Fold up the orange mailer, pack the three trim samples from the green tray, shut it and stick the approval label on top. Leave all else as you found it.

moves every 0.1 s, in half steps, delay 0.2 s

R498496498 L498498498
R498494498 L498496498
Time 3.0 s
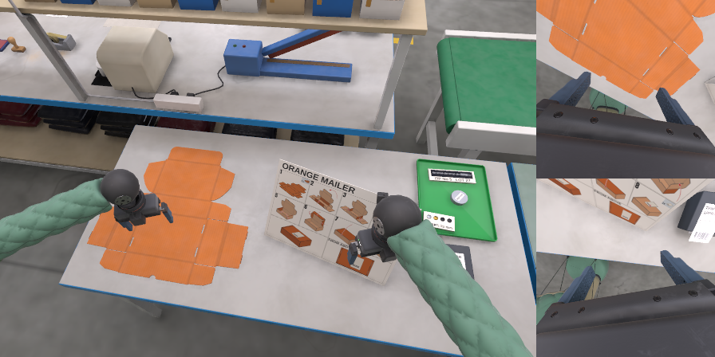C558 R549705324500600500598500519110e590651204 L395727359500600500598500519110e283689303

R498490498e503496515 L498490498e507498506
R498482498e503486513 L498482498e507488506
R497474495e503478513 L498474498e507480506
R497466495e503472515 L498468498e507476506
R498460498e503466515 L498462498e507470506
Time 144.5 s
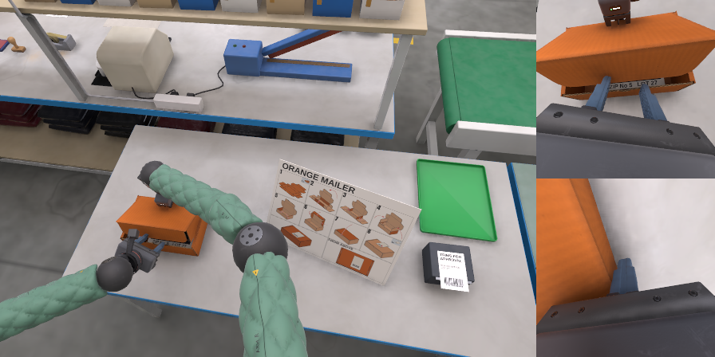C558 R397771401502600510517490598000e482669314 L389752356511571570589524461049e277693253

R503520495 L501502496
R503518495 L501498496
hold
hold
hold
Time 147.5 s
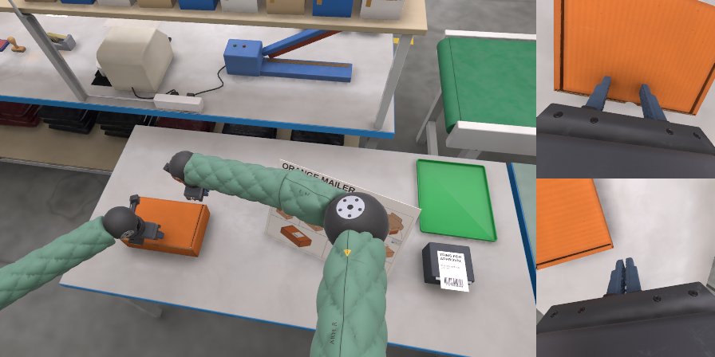C558 R433741392503598520517480597004e532643316 L385757364504597524599500483049e287691269

R588474438511500496500e581484467 L480440481
R589472442511500498500e582482463 L479442483
R592478439509500498500 L488464489
R590478441509500498504 L497488495
R591474443511500498500
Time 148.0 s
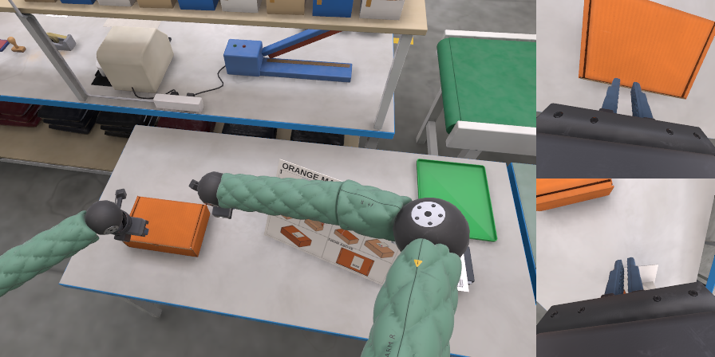C558 R457734376504595531516469594008e559634306 L381742361504597524599500483020e281683266

R591482443511500498500e578488446
R593482443511500496500
R593484443511500496504
R595490444509500498500
R595490446509500498500e572498428
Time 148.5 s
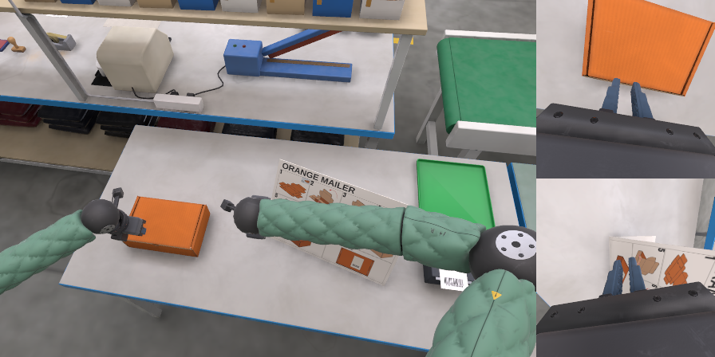C558 R481728361506591540515459590012e584629290 L380741361504597524599500483020e281683266

R594496450511500498500
R596498450511500498503
R596502448509500498500
R596500450511500498500e557508411
R596500450511500498500
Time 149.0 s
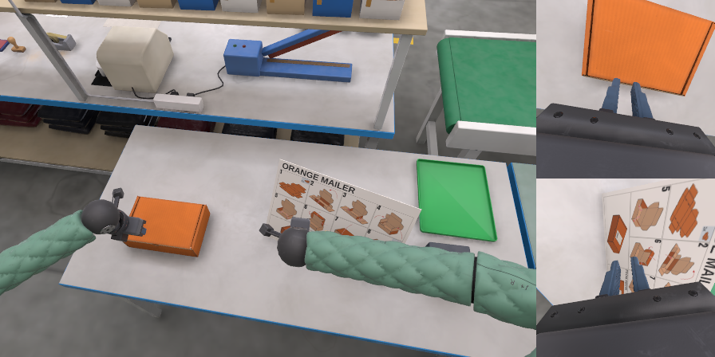C558 R508727347507587549514451586019e607630266 L380741360504597524599500483020e281683266

R593500452509500498503
R596502450509500496500
R596502450511500498500
R595502452511500498500e538510388
R596502450511500498504e530508388
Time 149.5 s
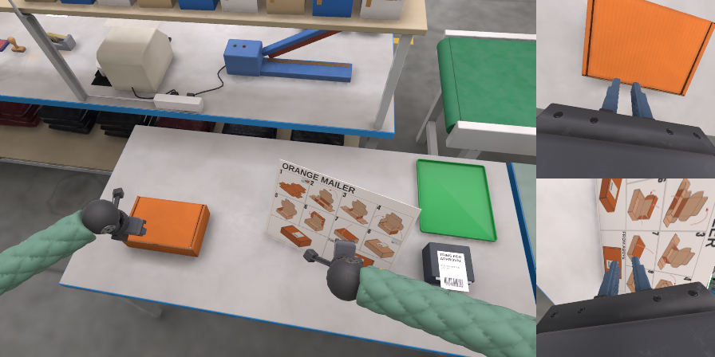C558 R534728333509582557513442581022e625633235 L381741361504597524599500483020e281683266

R591504453511500498500
R592508456511500496500
R594510458511500496500
R598512459511502498503
R598516459511502498500
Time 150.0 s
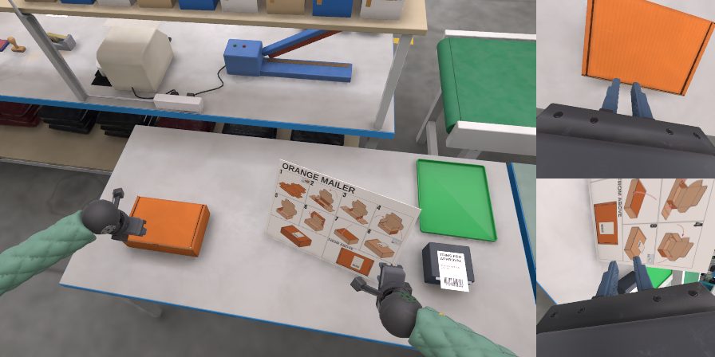C558 R561730321510575565512434574026e634637200 L381741360504597524599500483020e281683266

R595516462511500498500
R596520465511500498500
R594520464511500498504
R595522462509500496500
R594524466511500496500
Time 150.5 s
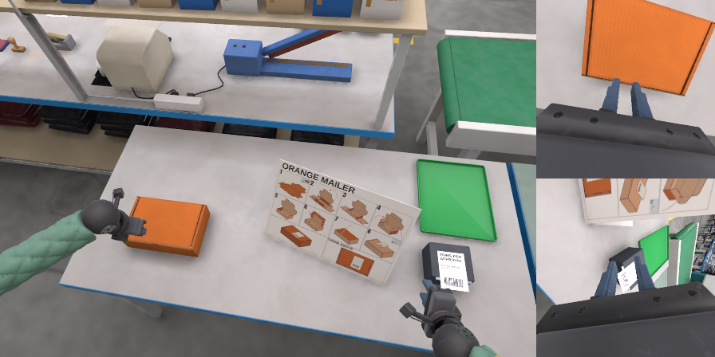C558 R589735311511568572511427567029e634638171 L381741360504597524599500483020e281683266

R579536477511500498500
R560548489509500498500e503502521
R534554504507500497500e509500551
R512554511506500499503e511500570
R500530508
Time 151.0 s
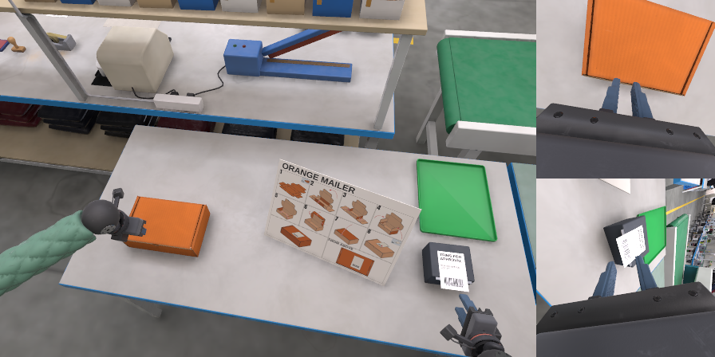C558 R612745304512561578510421560033e632638161 L381741360504597524599500483020e281683266

hold
R497494497
hold
hold
hold
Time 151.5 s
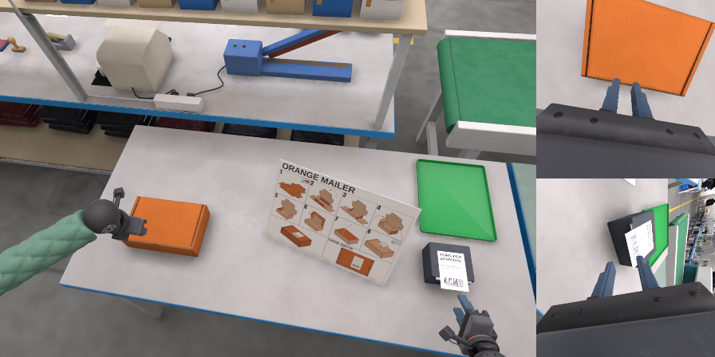C558 R614753306512559580509419558036e633638169 L381741361504597524599500483020e281683266

hold
L498498500
hold
R497494497 L494496499
R495494497 L492496498
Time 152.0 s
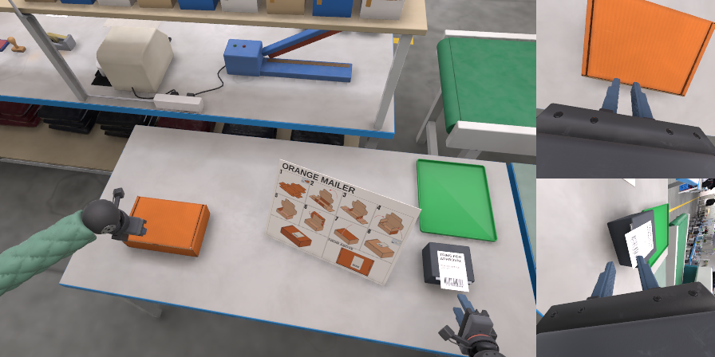C558 R614753306512559580509419558036e634638169 L381741361504597524599500483020e281683266

hold
hold
R500498502 L498498498
R506502518
R510504535500500498500e507498561
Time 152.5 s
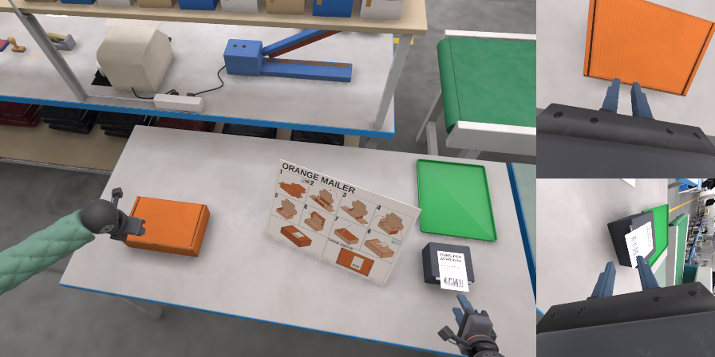C558 R613753306512559580509419558036e633638169 L380741361504597524599500483020e281683266

R509508541e506496571
R506512536500500500497
R503508531
R502502525500502500492
R501498515
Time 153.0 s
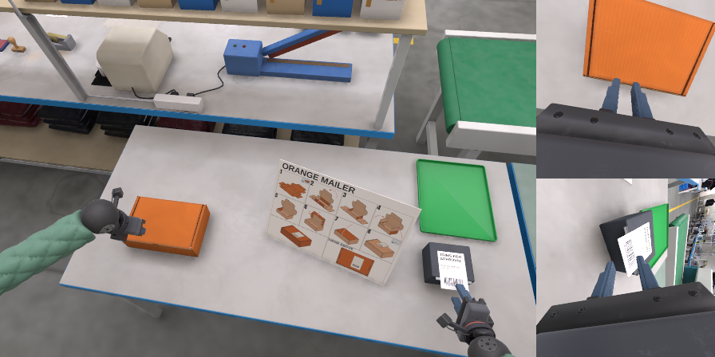C558 R615756314512559580509419558036e634638180 L380741361504597524599500483020e281683266

R500496502500500498472
R498490498
R498488498
R499496496
R497502495
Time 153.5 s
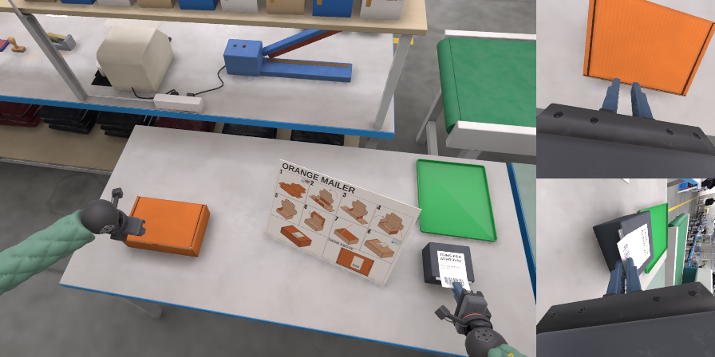C558 R616755319513558581509418557002e634638184 L380741360504597524599500483020e281683266

hold
hold
R498500498
R499492504
R500482510
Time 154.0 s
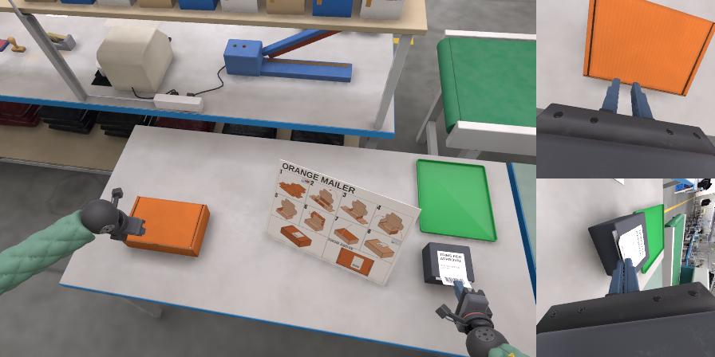C558 R616754319513557581509418556000e634638183 L380741361504597524599500483020e281683266

R501470515
R501464513
R499460514
R498456516
R500452516
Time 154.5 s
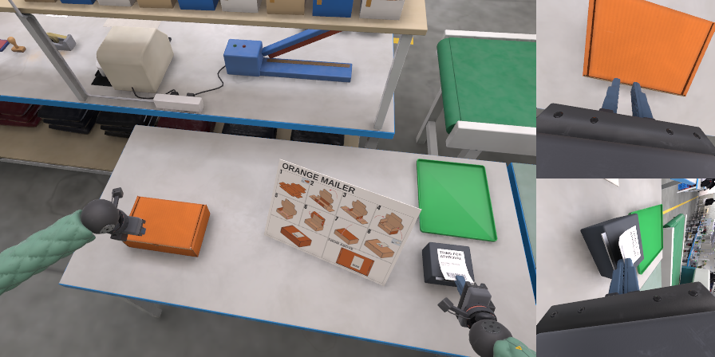C558 R617749322513559580509419558000e634638182 L380741361504597524599500483020e281683266

R502452517
R502452519
R502452519
R498454510500500500500
R478458470491500502500
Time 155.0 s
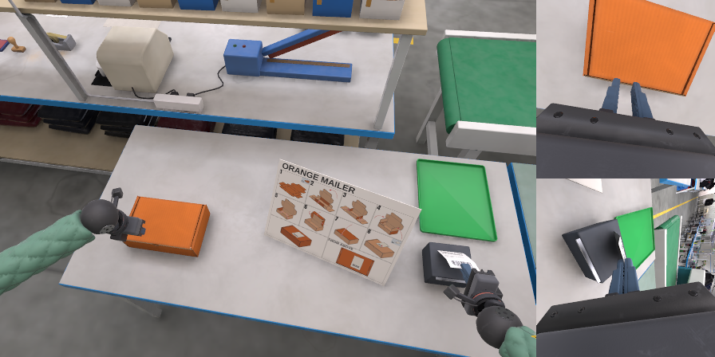C558 R617738327513559580509419558000e634636179 L380741361504597524599500483020e281683266

R459460427485500503500
R450462406483500502500
R444464411483500502500
R438472432485500503500e495488468
R429478451485500503500e497500485
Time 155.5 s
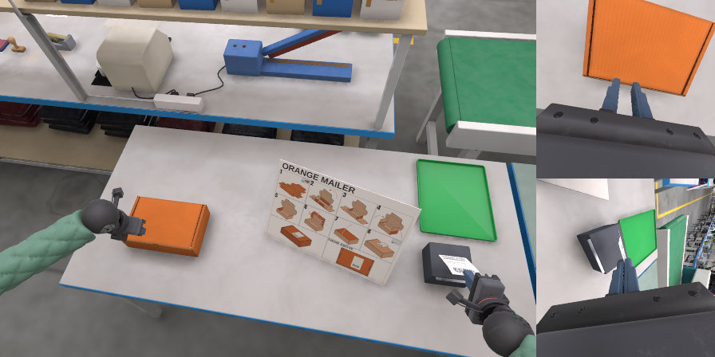C558 R611727316512566574510425565000e633632166 L380741361504597524599500483020e281683266

R420484471489500504500e501506513
R414488491491500502500
R406492509
R396496523496500499500 L497500497
R397496528 L489498502498508502500
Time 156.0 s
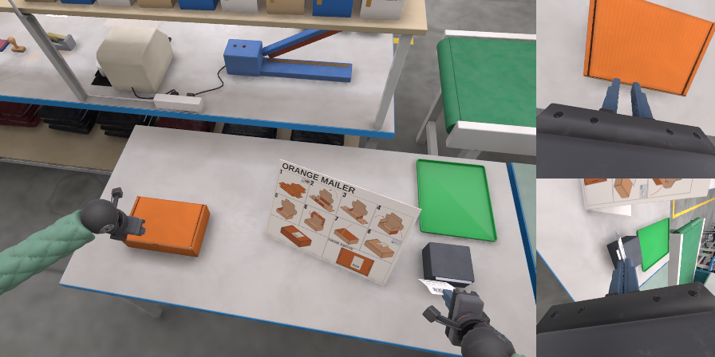C558 R591722305511575566512433574000e633630163 L380741361504597524599500483020e281683266

R395496529498500502500 L482496508496518501497
R393496529 L475494513494526501500
R393496529498500502500 L468496515494530501500
R397498530 L467496517494532501500
R394498531498498500500e482526633 L467494517492534500497
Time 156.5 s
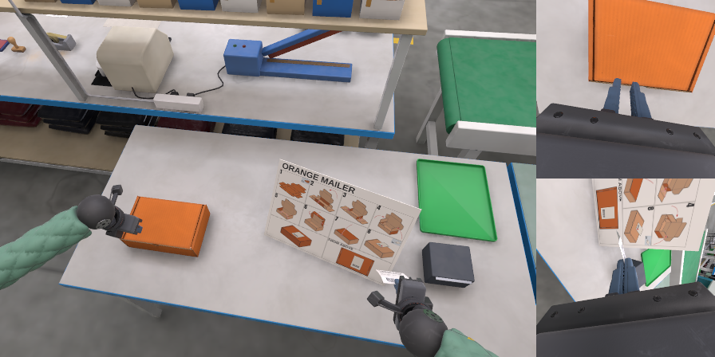C558 R562721312510576564512436575000e634636188 L377741363506598520596500471017e280681266

R397498530498500500500e475520636 L468494515492534500500
R394496531e469526635 L465496517492534498500
R396498532e462530631 L467498517494534499500
R398498532e456526627 L468494515494534499497
R396496534e445526631 L468494515495534497500
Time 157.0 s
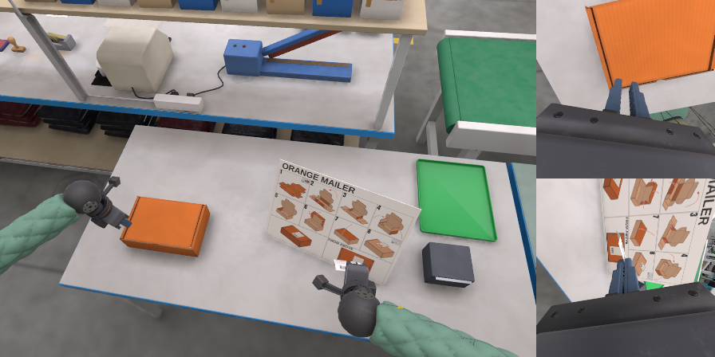C558 R531722322510578562512437577000e627644227 L367741369512599509580496440014e279677267

R398496534502500498500e440524626 L467496517495534495500
R400498534504500499500 L472496516495534495500
R397498536504500499500 L476494515495534495500
R399500538504500499500 L484496515495534495500
R401500537506500499500e417522604 L493496515495534495497
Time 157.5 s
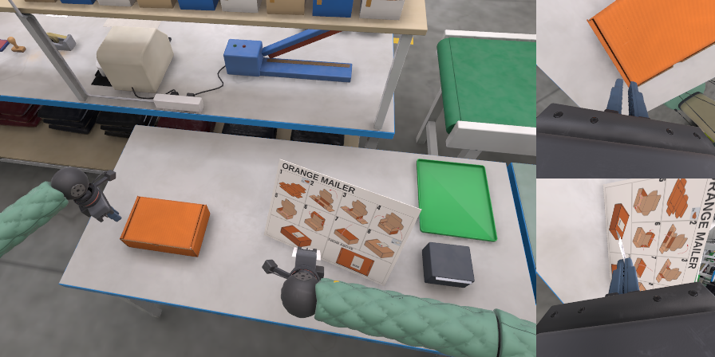C558 R506722331511577563512436576000e614650253 L359740373516599500558490419011e279675268

R401498539 L503496515497534493500
R401498537504500499500 L507496514497534493500
R402500535506500499500 L515496514497534493497
R401498539506500499500e408520577 L524494514498534491500
R403498539506500499500e405514573 L526494514498532491500
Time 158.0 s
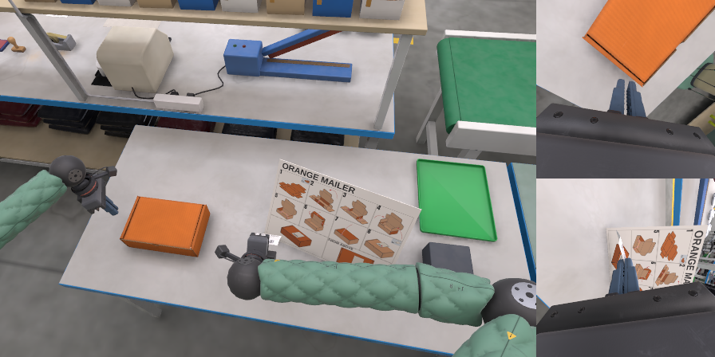C558 R477723342512574566512433573000e592657280 L357740378520597490528484405006e283675273

R401498537506500499500e400518567 L527494515498532489495
R402500535506500499500e402520560 L528496513498534489500e548504542
R399502536506498499500e400522553 L528496513498534489500
R402506535506500499500e399524547 L522494511498528491500
R403510531506500499500e394522543 L519496506498520491500
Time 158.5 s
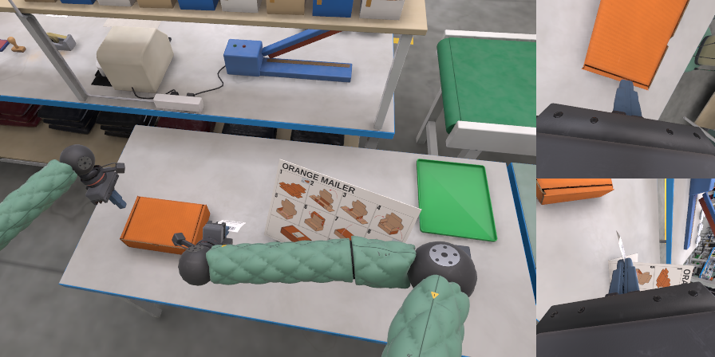C558 R449723353513570570511429569000e565661299 L364740383525595480494481402000e291676281

R401512529508500500500e395522537 L512494503501510496500
R402518527508500500500e394526531 L504496499
R400522526508498500500e389528526
R402524525508498500500e395528519 L502496498500500500500
R404524523508500500500e392528514
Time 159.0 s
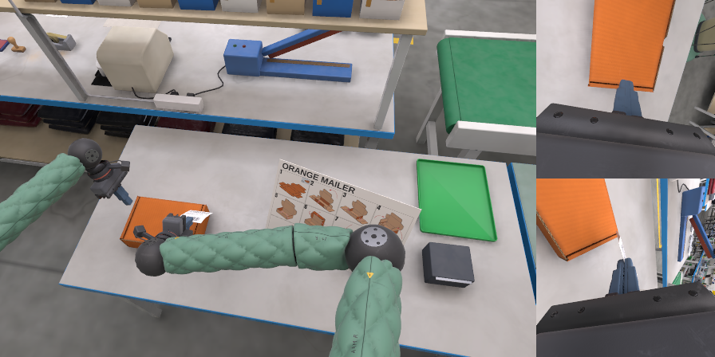C558 R421727363513565574511424565000e537667310 L367740385526593475478481404000e296676285

R409524522508500500500e393526510
R422520519506500499500
R440514513506500499500 L503496497
R470506505
R492500500
